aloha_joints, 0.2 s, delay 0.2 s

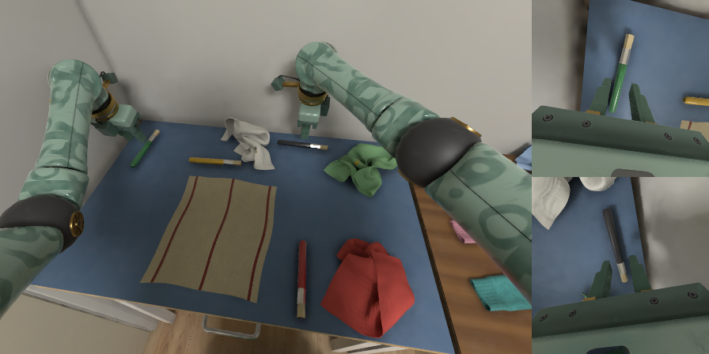R joints 83 1 -61 34 81 -98 -21, 687 -109 852, 18 -2 -98, 97 -17 18, 28. L joints 59 16 0 59 54 -113 19, 666 361 842, 28 -6 -96, -19 -98 1, 30. Torso joints 274. Base. Head 0 52. Camera 168 -1 1302, 62 0 -79, 0 -100 0
[1.030, 0.278, -0.002, 1.026, 0.948, -1.974, 0.327, 0.27, 1.443, 0.015, -1.072, 0.596, 1.418, -1.719, -0.365, 0.26, 0.274, 0.000, 0.000, 0.000, 0.002, 0.907]

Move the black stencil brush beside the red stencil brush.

[1.057, 0.275, -0.011, 0.979, 0.944, -1.971, 0.316, 0.27, 1.490, -0.070, -1.059, 0.386, 1.421, -1.669, -0.479, 0.26, 0.274, 0.000, 0.000, 0.000, 0.002, 0.908]
